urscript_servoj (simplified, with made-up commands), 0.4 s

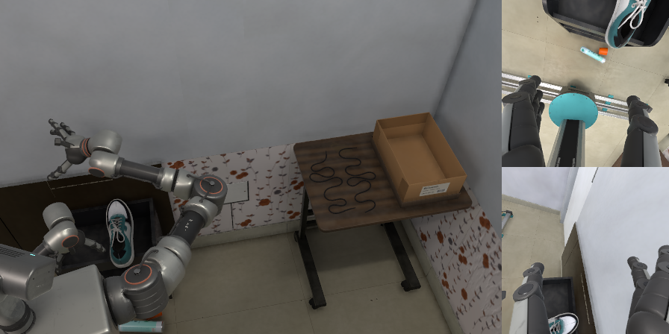R joints 70 45 -65 111 73 -39 67, 697 -97 995, 51 75 -41, 83 -31 47, 126, tips 0 -76 145, 23 102 129, 0 74 147, -23 102 129. L joints 43 -3 -65 98 41 -115 168, 479 -69 710, 0 0 -100, 0 -100 0, 126, tips 0 76 145, 23 -74 147, 0 -74 147, -23 -74 147. Torso joints 571. Base. Camera -541 -318 2212, 60 -22 -77, -36 -93 -2
right: servoj([1.2285, 0.7923, -1.1428, 1.9324, 1.2688, -0.6798, 1.1748])
right: rq_move(0)
right: set_thumb([0.000, -0.076, 0.145])
right: set_index([0.023, 0.102, 0.129])
right: set_middle([0.000, 0.074, 0.147])
right: set_ring([-0.023, 0.102, 0.129])
left: servoj([0.7441, -0.0462, -1.1259, 1.7150, 0.7198, -2.0105, 2.9323])
left: rq_move(0)
left: set_thumb([0.000, 0.076, 0.145])
left: set_index([0.023, -0.074, 0.147])
left: set_middle([0.000, -0.074, 0.147])
left: set_ring([-0.023, -0.074, 0.147])
set_torso([0.571])
set_base([0.000, 0.000, 0.0000])

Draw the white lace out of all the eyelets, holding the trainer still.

right: servoj([1.5369, 0.7240, -1.3868, 1.8298, 1.5283, -1.0846, 1.1818])
right: set_thumb([0.000, -0.075, 0.145])
left: servoj([0.7435, -0.0457, -1.1256, 1.7161, 0.7196, -2.0100, 2.9322])
